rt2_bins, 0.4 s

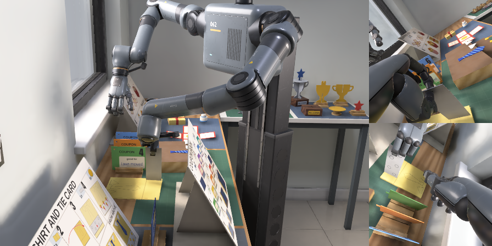R 386 -309 253, -19 -18 -97, 70 66 -26, 0, tips 67 95 79, 27 81 104, 6 85 111, -16 79 106. L 380 -94 146, -21 -27 -94, 36 87 -33, 0, tips 17 -38 108, 24 -50 108, 6 -45 63, -14 -43 56. Base. Camera 1070 1074 717, -55 -77 -32, -82 58 1

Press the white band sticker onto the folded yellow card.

0 128 128 128 128 128 128 255 128 128 128 128 128 128 128 128 128 128 128 128 146 147 95 143 117 128 254 128 128 128 128 128 128 128 128 128 128 128 128 128 128 128
